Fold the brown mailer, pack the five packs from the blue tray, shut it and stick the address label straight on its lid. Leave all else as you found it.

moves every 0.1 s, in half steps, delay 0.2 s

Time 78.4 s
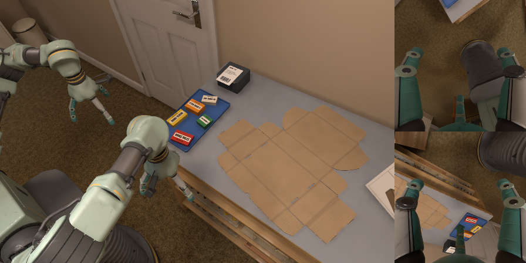C553 R453680342500600500425500566142t500418647i571541647m429541647e430609276 L386671410500600500575500434142t500582647i571459647m429459647e320628430

R497498500 L497498500
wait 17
L498500501500496500500t500499500i499501500m501501500
L506516513499476498500t500491500i492505500m508505500
L517534527497452500500t500488500i490506500m510506500
R497496500 L525548539494432499500t500489500i490505500m510506500
L530554545494424499500t500492500i491505500m509505500
L530556545494422499500t500494500i490505500m510505500
L529556544494420499500t500495500i490506500m510505500
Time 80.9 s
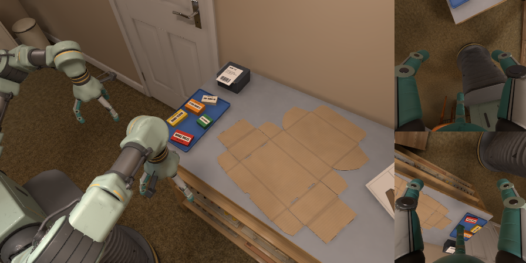C553 R453680342500600500425500566142t500418647i571541647m429541647e430609276 L389676414500600498590499455123t500570647i560465647m440465647e323634433

L529556544496420498500t500495500i491506500m510505500
L529556544496420498500t500493500i496502500m504502500
L529556544496422498500t500492500i496502500m504502500
L529556544494422499500t500492500i497502500m503502500
L529556544494422499500t500501500i495503500m505503500
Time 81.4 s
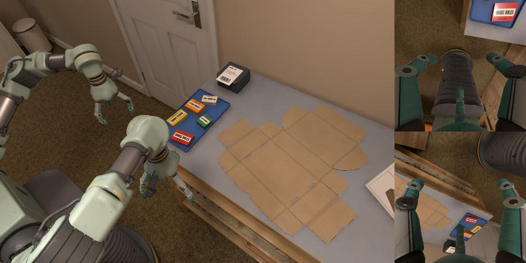C553 R453680342500600500425500566142t500418647i571541647m429541647e429609276 L396688423502600495599498510099t500560647i549472647m452472647e326644436

L529556544494420499500t500491500i482510498m518511498
L529556544496420498500t500498500i499500500m500501500e525560508
L529552541496424498500t500496500
L519538529497446500500
L510520515
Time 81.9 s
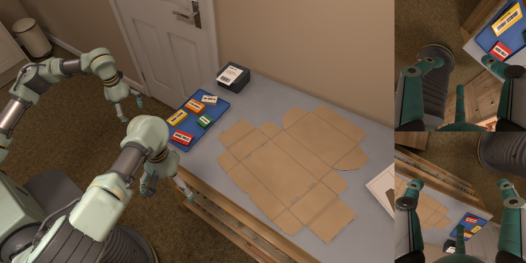C553 R453680342500600500425500566142t500418647i571541647m429541647e429609276 L402700432506600493579500561079t500552647i539477647m461478647e330655438

hold
hold
hold
hold
hold
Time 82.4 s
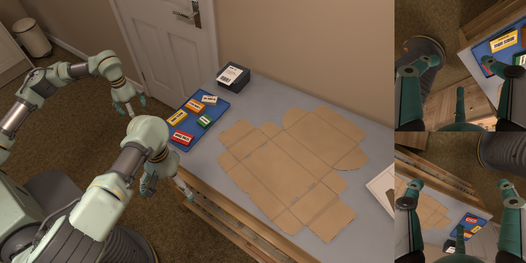C553 R453680342500600500425500566142t500418647i571541647m429541647e429609276 L405704435507600493567500575089t500552647i545474647m455474647e331658438

hold
L494496499
L493494498
hold
L494496499
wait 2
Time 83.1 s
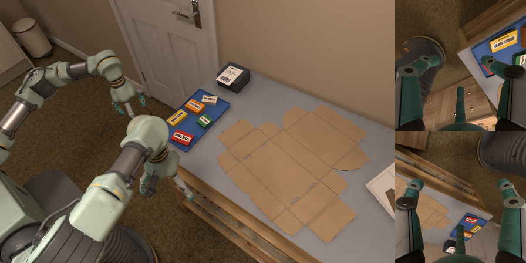C553 R453680342500600500425500566142t500418647i571541647m429541647e429609276 L404704435507600493567500575089t500552647i545474647m455474647e330657438

hold
R499496496
R501494489502500499500
R506490479
R510488468504502499500
R512484459504504499500
R515484449507504499500
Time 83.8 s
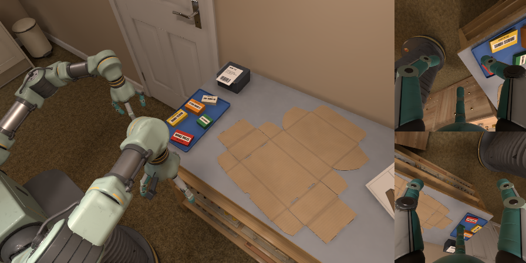C553 R454679338500600501425499567142t500418647i571541647m429541647e429609273 L404704435507600493567500575089t500552647i545474647m455474647e330657439

R518484441507502499500
R519484432507502499500
R519488427508502501500
R517492421511502501500
R515498418513500503500
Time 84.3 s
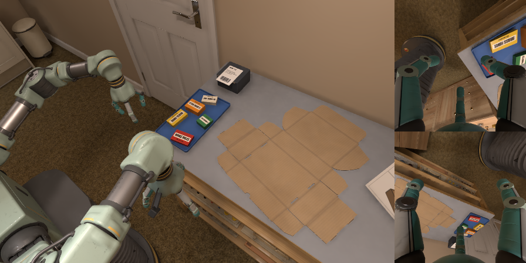C553 R458677327500600507427496568142t500418647i571541647m429541647e428612259 L404704435507600493567500575089t500552647i545474647m455474647e330657439

R512504417514498504500
R507512418514496504500
R503522422515494506500
R498530432516490507500e503580419
R494538440518486509500e509590427
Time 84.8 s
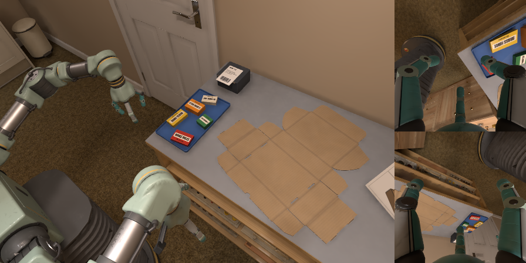C553 R461678311497599517426487566142t500418647i571541647m429541647e426623240 L404704435507600493567500575089t500552647i545474647m455474647e330657439

R490544454518482509500e514598436
R485550466519476507500e518604446
R480554483519472507500e525610458
R477556498521468506500e532616473
R474556516521464506500e539612491
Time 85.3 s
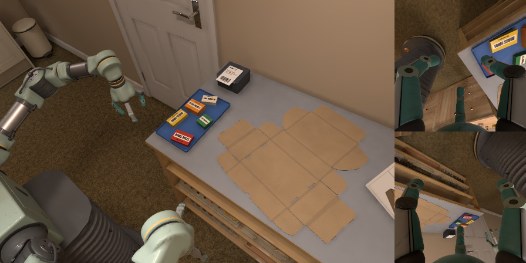C553 R459689302487594531418473551142t500418647i571541647m429541647e428643226 L404704435507600493567500575089t500552647i545474647m455474647e330658439

R472552531519458505500e546614506
R467548545520454502500e552606525
R462540558519450497500e556602536
R460532567517448496500e559594552
R456522576516444492500e562584565
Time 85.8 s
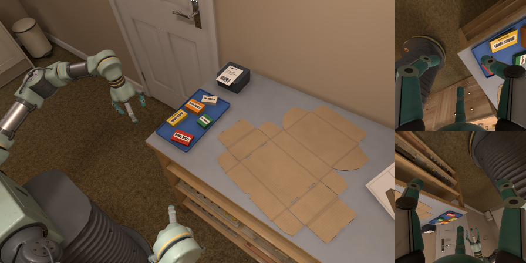C553 R453699310475589538408466519142t500418647i571541647m429541647e436665226 L404704435507600493567500575089t500552647i545474647m455474647e330658439

R456514581515444490500e562568578 Le503500497
R454506582514442486500e563552585
R453496584513442481500e560534593
R450488583511440478500e558518600
R450482578508442475500e552502603
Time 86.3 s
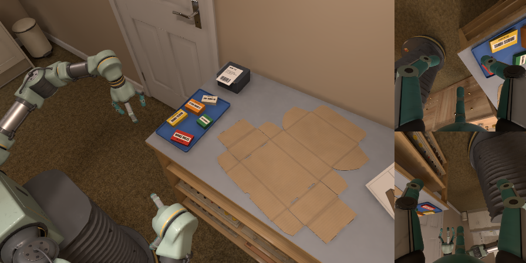C553 R445702324468588536405473482142t500418647i571541647m429541647e448678241 L404704435507600493567500575089t500552647i545474647m455474647e330657439

R451478572505444472500e546490602
R454474567504448471500e538476599 Le503500497
R456472560501452470500e531466594
R458470553500454472500e525456589
R460470546498458470500e519454586
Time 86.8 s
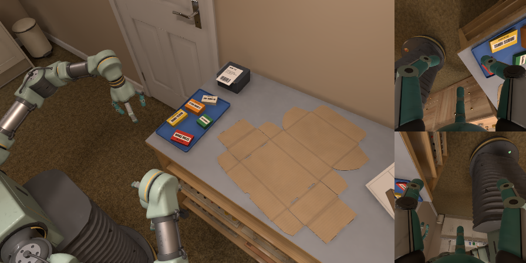C553 R436698339472592527416491446142t500418647i571541647m429541647e457676261 L404704435507600493567500575089t500552647i545474647m455474647e330657439

R462472539498462470500e513452578
R467472533497466471500e508450569
R471474527495470473500e505450559
R474476522495474475500e499448552
R478478518496478477500
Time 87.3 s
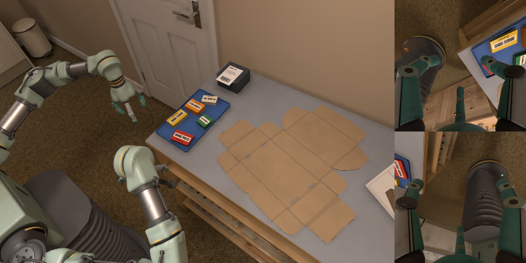C553 R429693347487597519435506424142t500418647i571541647m429541647e460666276 L404704435507600493567500575089t500552647i545474647m455474647e330657439

R482480515496480480500
R485484510496484483500
R488486507497488487500
R491490505497492490500
R493492504
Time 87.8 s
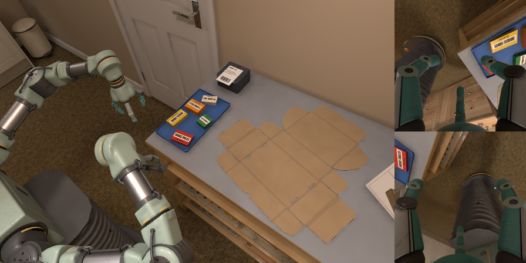C553 R427690350497599515445511417142t500418647i571541647m429541647e459658283 L404704435507600493567500575089t500552647i545474647m455474647e330657438

hold
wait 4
R494496499
R494494499
hold
hold
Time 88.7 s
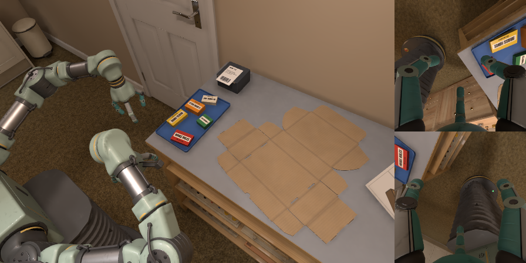C553 R426689350499599514447512416142t500418647i571541647m429541647e459656285 L404704435507600493567500575089t500552647i545474647m455474647e330657438

hold
hold
B502498499
B507493497
B513487495
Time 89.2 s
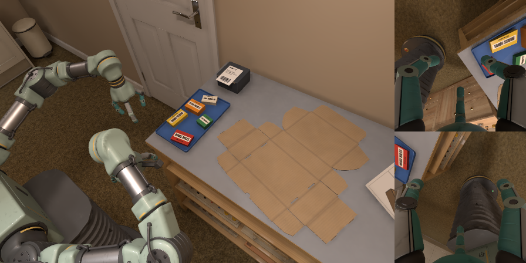C553 R426689350499599514447512416142t500418647i571541647m429541647e459656285 L404704435507600493567500575089t500552647i545474647m455474647e331657439

L504500499500500500500 B520480493
B527473490
B533467487
B537462485
B541458484
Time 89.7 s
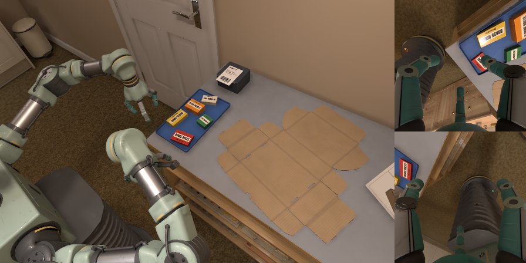C553 R443689348499599514445512418142t500418647i571541647m429541647e474656282 L424704434507599493569500572089t500552647i545474647m455474647e351657439

B545454482
B547451481
L500498497 B549449481
B550449481
B550449480
